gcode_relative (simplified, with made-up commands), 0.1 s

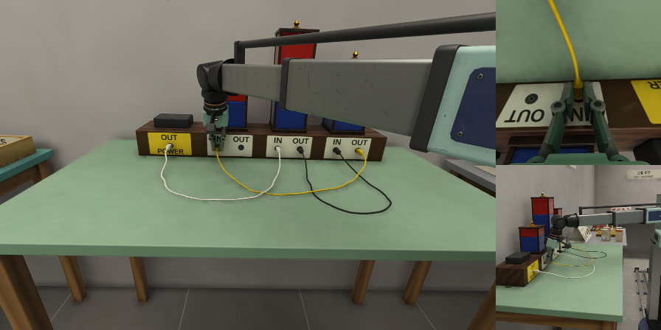R 504 -779 53, -1 -29 -96, 100 -1 0, 13. Camera 430 -10 310, -3 -92 -39, -100 2 3

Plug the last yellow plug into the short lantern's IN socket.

G91 G1 X0.4 Y-2.8 Z0.0 A-0.6 B0.1 C0.4 S0.0
